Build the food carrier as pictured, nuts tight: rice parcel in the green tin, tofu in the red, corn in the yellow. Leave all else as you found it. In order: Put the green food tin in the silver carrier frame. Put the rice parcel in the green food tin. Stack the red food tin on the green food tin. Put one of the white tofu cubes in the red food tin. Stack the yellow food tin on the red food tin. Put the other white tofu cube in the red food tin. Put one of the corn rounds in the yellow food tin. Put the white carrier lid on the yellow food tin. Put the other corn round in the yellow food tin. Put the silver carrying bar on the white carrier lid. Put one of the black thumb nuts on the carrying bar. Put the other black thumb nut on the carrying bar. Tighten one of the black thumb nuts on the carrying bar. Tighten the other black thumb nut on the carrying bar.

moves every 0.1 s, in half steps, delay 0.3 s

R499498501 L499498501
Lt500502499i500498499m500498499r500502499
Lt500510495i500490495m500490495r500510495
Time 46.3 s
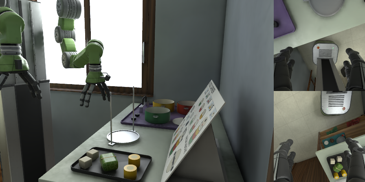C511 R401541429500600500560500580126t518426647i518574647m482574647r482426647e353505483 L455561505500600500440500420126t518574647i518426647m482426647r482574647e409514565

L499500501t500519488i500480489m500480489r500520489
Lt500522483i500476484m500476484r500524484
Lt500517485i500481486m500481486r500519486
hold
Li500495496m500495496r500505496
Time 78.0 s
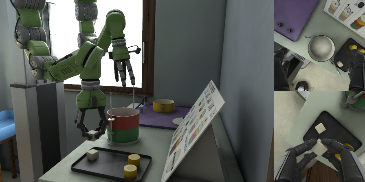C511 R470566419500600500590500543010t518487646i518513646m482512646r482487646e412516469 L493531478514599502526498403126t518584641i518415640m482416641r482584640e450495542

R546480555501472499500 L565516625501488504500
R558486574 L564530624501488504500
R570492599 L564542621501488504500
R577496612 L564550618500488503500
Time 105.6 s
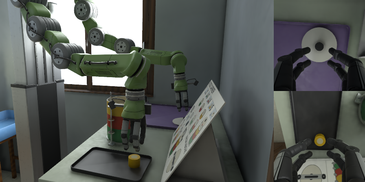C511 R503574414499600500527500596038t519473647i518527647m482527647r482473647e438505457 L567572522515599496474500403044t518530646i518470647m482470646r482530647e487494554

hold
R499496501
hold
L496496504
R497498503
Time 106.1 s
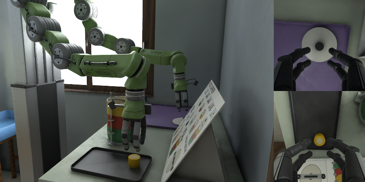C511 R503574415500600500527500596038t519473647i518527647m482527647r482473647e438505457 L566573522515599496474500404044t518530646i518470647m482470646r482530647e487494554

L497498503
hold
R499510501501498499500 L497510500
R499530501 L496532501
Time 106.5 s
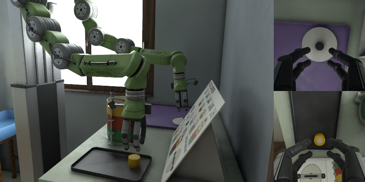C511 R503574415500600500527500596038t519473647i518527647m482527647r482473647e438505457 L566572523515599496474500403044t518530646i518470647m482470646r482530647e487494555

R497546503 L496552501
R497556503 L499560501499502499500
R497550503 L499554501
R497538503 L497540503499500499500
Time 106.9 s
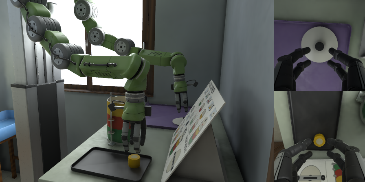C511 R503577415500600500526500597038t519473647i518527647m482527647r482473647e438505457 L566575523515599496474500404044t518530646i518470647m482470646r482530647e487495554

R497520503t500506500i500493500m500494500r500506500 L497522503t500495500i500506500m500505500r500494500
Rt500511500i500489500m500489500r500511500 Lt500489500i500512500m500511500r500488500
Rt500504499i500494498m500494498r500506498 Lt500489500i500512500m500512500r500488500
R499498501t500501500i500498500m500498500r500502500 L494506503t500489500i500511500m500512500r500487500
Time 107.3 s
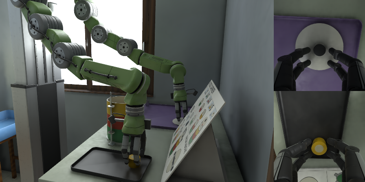C511 R503587415500600501526499597038t519473647i518527647m482527647r482473647e440504456 L567587522515599496473500404044t518530646i518470647m482470646r482530647e491495553

Rt500501500i500498500m500499500r500501500 Lt500501500i500500499m500505500r500494500
Rt500506499i500493499m500493499r500507499 Lm500505500r500495500
Ri500492498r500508498 Lt500494498i500511497m500504499r500495498
Rt500504499i500494498m500495498r500506498 Lt500487496i500520494m500513495r500486494
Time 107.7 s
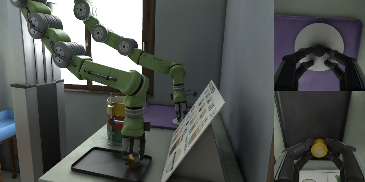C511 R503588415500600500526500597024t519480646i518520646m482520646r482480646e440504455 L566587522515599495473500404027t518521647i518478648m482480646r482520647e491494553

Lt500481494i500527490m500520491r500479491
Lt500481493i500527489m500518492r500482492
R499486501 L493494504m500510495r500490495
R499468501 L494476505r500491496
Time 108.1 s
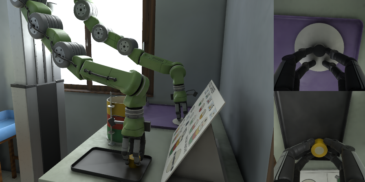C511 R503588415500600500526500597019t519482646i518518647m482518646r482482646e440504455 L567587522515599495473500404026t518521647i518478647m482484646r482515646e492494553

R497444503 L493444504
R497420503 L489408502
R491398508500504500500m500495499 L466388504
R484380515500510500500t500504499i500494498m500494499 L439386508
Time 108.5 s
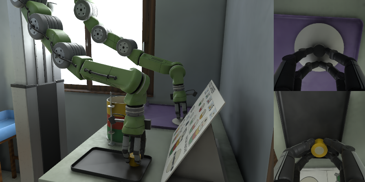C511 R503587415501600500526500597019t519482646i518518647m482518646r482482646e439504456 L566587522515599495473500404025t518520647i518479647m482494642r482505642e490495553

R472372529501520501500 L413394510
R462372544501530501500r500506498 L401400511
R464388564501532501500 L396404509
R479410580501530501500 L398408511
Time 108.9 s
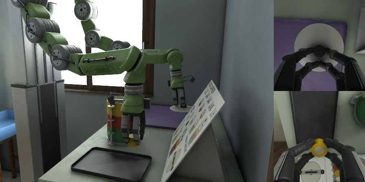C511 R502567416501600500529500596019t519482646i518518647m482518646r482482646e436506459 L560566523516599495473500404025t518520647i518479647m482494642r482505642e479498557

R504440601503520503500 L409420508
R527470617503510503500 L430438507
R541490629 L456460506
R542498630 L481482504
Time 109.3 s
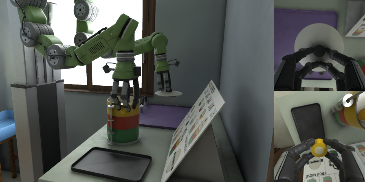C511 R495544428502600500548499588019t519482647i518517646m482518646r482482646e431506465 L540546525517598495473500404025t518520647i518479647m482494642r482505642e462499562

R516500619503500503500
R474500604504500507500
R435500585507500510500
R410500568508500512500
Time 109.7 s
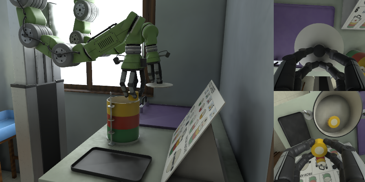C511 R502540453501600500552500585019t519482647i518518646m482518646r482482646e433505474 L530537526516599495473500404025t518520647i518479647m482494642r482505642e455496565

R418514547508500509500
R445540526505500506500
R476564509
R494574503
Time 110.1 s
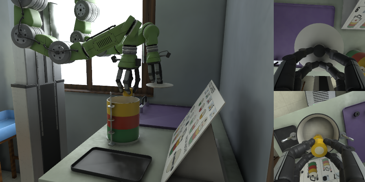C511 R493540472495600503552500585019t519482647i518518646m482518646r482482646e423501482 L530538526515599495473500404025t518520647i518479647m482494642r482505642e455496565

R500564500501500501500
R497544500
R496522501
L493496501
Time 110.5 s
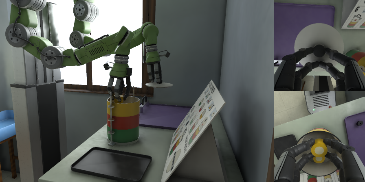C511 R486551475492600505552500585019t519482647i518518646m482518646r482482646e417509484 L530537526515599496473500404025t518520647i518479647m482494642r482505642e455496565

R496500501
hold
hold
hold
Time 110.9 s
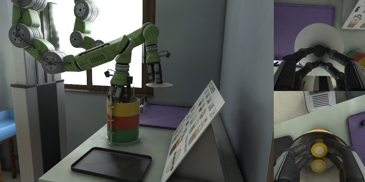C511 R486557475492599506552499585019t519482647i518518646m482518646r482482646e416513484 L530538526515599495473500404025t518520647i518479647m482494642r482505642e455496565

hold
R496500498 L497498500
L497498500
Re496452501
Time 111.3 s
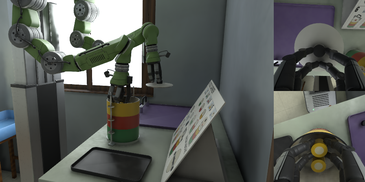C511 R486557475492599506552499585019t519482647i518518646m482518646r482482646e416513484 L530538526515599495473500404025t518520647i518479647m482494642r482505642e455496565

Ri501495498m501496498r501504499
Rt499503499i501496499
Rt499502499i500497499m500497499r500503499
Rt500501500i500499500m500499500r500501500
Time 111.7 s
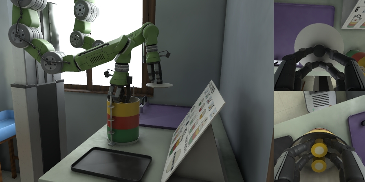C511 R485557475492599506552499585019t519482647i518518646m482518646r482482646e416513484 L530538526515599495473500404025t518520647i518479647m482494642r482505642e455496565

Rt501500500i500501500m500500501r500499500
Rt500499500i500501500m500501500r500499500
Rt500498500i500502500m500502500r500498500
Rt500497500i500502500m500503500r500497500
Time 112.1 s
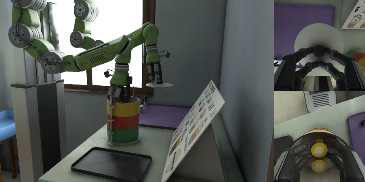C511 R485557475492599506552499585020t519482647i518518647m482518646r482482646e416513484 L530538526515599495473500404025t518520647i518479647m482494642r482505642e455496565

Rt500494500i500506500m500506500r500494500
hold
Rr500497500
hold
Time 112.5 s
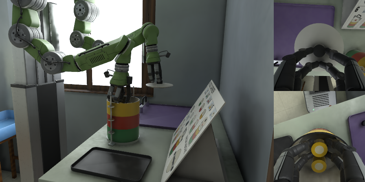C511 R485558475492599506552499585024t519480647i518520647m482520646r482480646e416513484 L530538526515599495473500404025t518520647i518479647m482494642r482505642e455496565

R499496501
R499476501499500499500
R497452500497500497500
R500430497496500496500
R509424495497500494500
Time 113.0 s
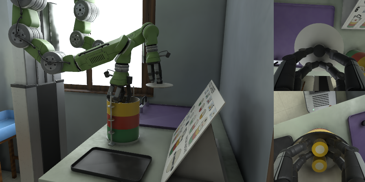C511 R485557475492599506552499585034t519475647i518525647m482525647r482475646e416513484 L530538526515599495473500404025t518520647i518479647m482494642r482505642e455496565

R533442480497500494500
R559470464496500496500
R575490449495500494500 L500500500
R574496442496498493500 L499498496
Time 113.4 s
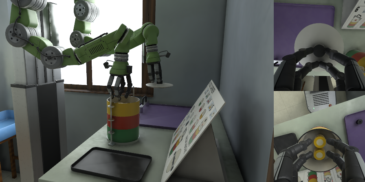C511 R486545475495600504552499585035t519475647i518525647m482525647r482475646e417506484 L530538526515599495473500404025t518520647i518479647m482494642r482505642e455496565

R547496442497484494500 L481486480
R512492445497468494500 L458470455
R473486433499444496500 L432456421
R446482416500424497500 L416452392
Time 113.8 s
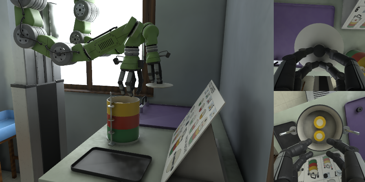C511 R500541465498600501552500586035t519475647i518525647m482525647r482475646e430503479 L530538526515599496473500404025t518520647i518479647m482494642r482505642e455496564

R433482404500412500500 L410466371
R427484404500408500500t499501500i500499500 L413482360
R418484418497408500500m500499500r500501500 L419494357
R406484434497408500500t500501500 L421502360
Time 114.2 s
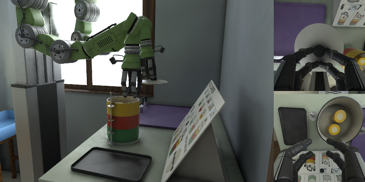C511 R498539451500600501518499598035t519475647i518525647m482525647r482475646e428500475 L519530511516599496473500404025t518520647i518479647m482494642r482505642e452494560

R394482451499410501500i500499500 L423512385
R391482462499414501500 L425522417
R409484476499430501500 L432540465
R434488485499448501500e467488512 L443554504
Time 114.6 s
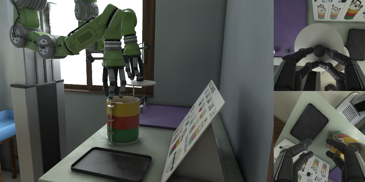C511 R482536433501600500455500589033t518476647i518525647m482525646r482476646e418496471 L502529482515599497473501404025t518520647i518479647m482494642r482505642e452491546

R465494495500472503500e487500504 L465556521e484528521
R490498501500490503500 L484546515
L496526507
hold
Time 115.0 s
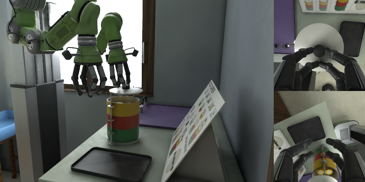C511 R463533427501600500417501556032t519476647i518524647m482524646r482476646e406492475 L488537471516599496473500404025t518520647i518479647m482494642r482505642e447495542

hold
hold
hold
hold
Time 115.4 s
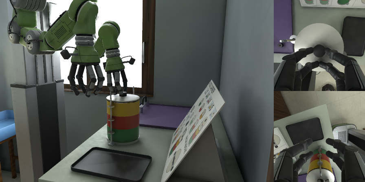C511 R462533426500600500415499552032t519476647i518524647m482524646r482476646e406492474 L486543473515599496473500404025t518520647i518479647m482494642r482505642e445498545

R498498504 L500498506
R500498506
L501496504
hold
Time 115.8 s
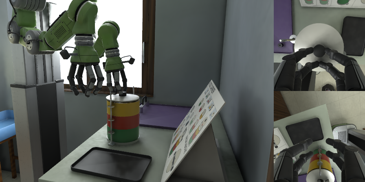C511 R462533426500600500415500552032t519476647i518524647m482524646r482476646e406492474 L485543473515599495473500404025t518520647i518479647m482494642r482505642e445498545

hold
hold
L500502503
L503504503501500501500
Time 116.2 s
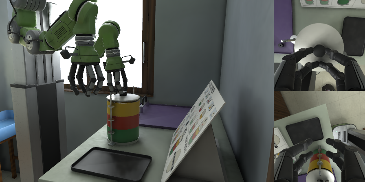C511 R462533427500600500415499552032t519476647i518524647m482524646r482476646e406492475 L486543473515599495473500404025t518520647i518479647m482494642r482505642e445498545

L503508503
L500510503t500486495i500521493m500507497r500493497
Lt500495499i500507498m500503499r500498499
Lt500501500i500499500m500499500r500501500
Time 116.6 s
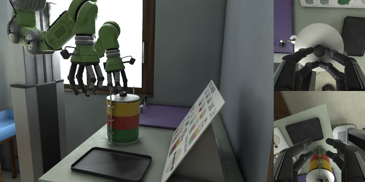C511 R462533427500600500415499552032t519476647i518524647m482524646r482476646e406492475 L486543474515599496473500404025t518520647i518479647m482494642r482505642e445498545

Lt500501500i500499500m500499500r500501500
Lt500502500i500499500m500498500r500502500
Lt500502500i500498500m500498500r500502500
Lt500505499i500495499m500492501r500508501
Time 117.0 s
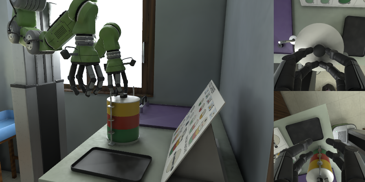C511 R462533427500600500415499552032t519476647i518524647m482524646r482476646e406492475 L486545473515599496473500404027t518521647i518477647m482493642r482506642e446499545

Lt500507500i500493500m500485503r500516503
Lt500504499i500496499m500485503r500516503
Lt500501500i500499500m500488503r500512503
L500494503i500501500r500507502
L500470503i500501500m500496501r500504501
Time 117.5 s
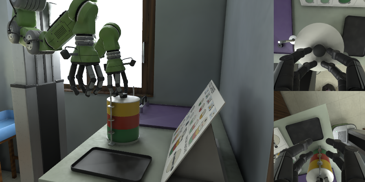C511 R462533427500600500415499552032t519476647i518524647m482524646r482476646e406492475 L486545474515599496473500404038t518527647i518472647m482485644r482514643e446499545

L503444509499498501500
L513434532497488503500
L528442562497476503500t500497500i500503500m500503500r500497500
L546464596496464504500t500495500i500505500m500505500r500495500
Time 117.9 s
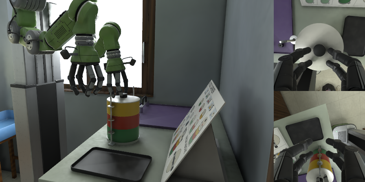C511 R462533427500600500415499552032t519476647i518524647m482524646r482476646e406492475 L486543474514599496473500404040t518528646i518471647m482473647r482526646e446498545

R498496504 L557486622496454507500t500495500i500505500m500505500
L560500635497448508500t500495500i500505500m500505500r500495500
L560504638498446507500t500498499i500503499m500503499r500497499
L553514639498446507500t500493498i500510497m500510497r500490497
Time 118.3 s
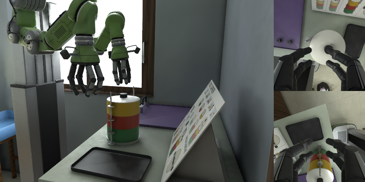C511 R462533427500600501415499552032t519476647i518524647m482524646r482476646e406492475 L492531484513599495488497401035t518525647i518474647m482475647r482525647e446494551

L545522639500446506500t500499500i500502500m500502500r500498500
L533532641500446506500t500494499i500509498m500509498r500491498
L525538638500448506500t500502502i500497502m500496502r500503502
L520538624500454506500t500502501i500497501m500496501
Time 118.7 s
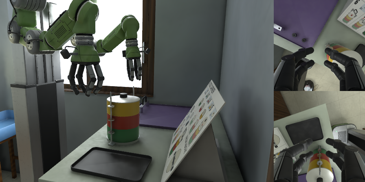C511 R462533427500600500415499552032t519476647i518524647m482524646r482476646e406492475 L504532512509599496525494403023t518520646i518480646m482481646r482519645e445497564

L516532605501462504500
L513526584503468503500
L510522570503474503500
L508518561501476501500r500501500
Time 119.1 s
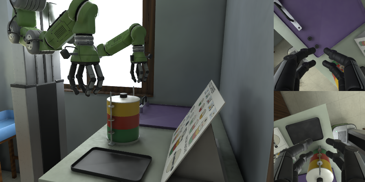C511 R462533427500600500415499552032t519476647i518524647m482524646r482476646e406492475 L509539539506600497557494418020t518518647i518482646m482482646r482517646e440501573

L508516558501478501500
L506516557501480501500
L508516555501480501500
L508516555500480503500
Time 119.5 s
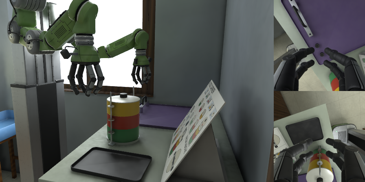C511 R462533427500600500415499552032t519476647i518524647m482524646r482476646e406492475 L512544554504600498573496431023t518520647i518480646m482480646r482519647e438503576

L508516555500478503500
L508516555501478501500
L508516555501480501500
L506516557501480501500
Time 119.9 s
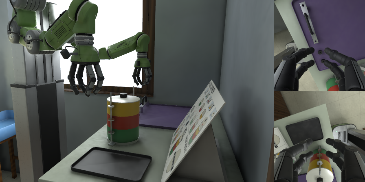C511 R462533427500600500415499552032t519476647i518524647m482524646r482476646e406492475 L514547566503600498582497443023t518520647i518480646m482480646r482520647e438504577

L506516557501480501500
L508520558501478501500
L508524555501476501500
L506538544501482501500
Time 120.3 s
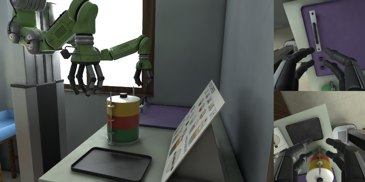C511 R462533427500600500415499552032t519476647i518524647m482524646r482476646e406492475 L516551577501600499590498456023t518520647i518480646m482480646r482520647e440506578

L503546530501490501500
L501534516
hold
hold
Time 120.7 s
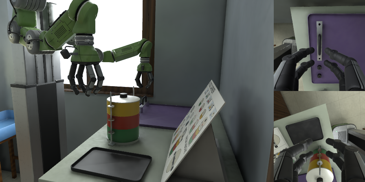C511 R462533427500600500415499552032t519476647i518524647m482524646r482476646e406492475 L517557588500600499595500470023t518520647i518480646m482480646r482520647e442508579

hold
hold
hold
L497500497
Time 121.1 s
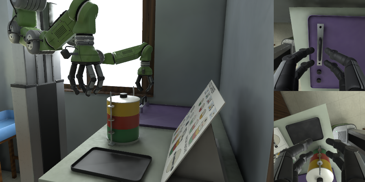C511 R462533427500600500415499552032t519476647i518524647m482524646r482476646e406492475 L518561590499600499596500471023t518520647i518480646m482480646r482520647e443510580

hold
hold
hold
L500528500
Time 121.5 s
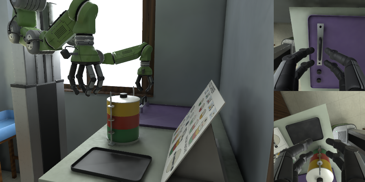C511 R462533427500600500415499552032t519476647i518524647m482524646r482476646e406492475 L518561589500600500596500471023t518520647i518480646m482480646r482520647e442510580

L500556500501500499500
L500562500
L500546500t500497500i500502500m500502500r500497500
L500524500t500495500i500505500m500505500r500495500
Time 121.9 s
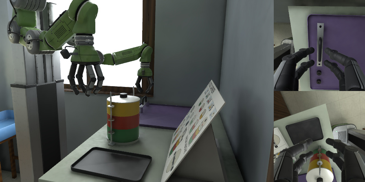C511 R462533427500600500415499552032t519476647i518524647m482524646r482476646e406492475 L518565589499600500596501471023t518520647i518480646m482480646r482520647e442510580

Lt500495500r500495500
Lt500495500i500505500m500505500r500494500
Lt500495500i500505500m500505500r500494500
L497498500t500495500i500505500m500505500r500494500
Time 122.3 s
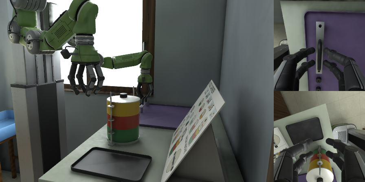C511 R462533427500600500415499552032t519476647i518524647m482524646r482476646e406492475 L518573589500600500596500471019t518517647i518482646m482481646r482518647e442514579

Lt500495500i500505500m500505500r500494500
Lt500495498i500508497m500508497r500492497
Lt500484491i500524487m500524487r500476486
Lt500474483i500538475m500537475r500463474
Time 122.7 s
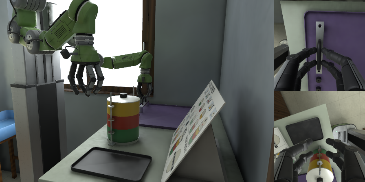C511 R462533427500600500415499552032t519476647i518524647m482524646r482476646e406492475 L518573589500600500596500471008t518511647i518487647m482487647r482512647e442514579

L499496501t500471481i500540471m500540471r500460470
L499476501t500472482i500540472m500539472r500461471
L499454499500502500500t500473483m500539473r500461472
L499430484500506500500
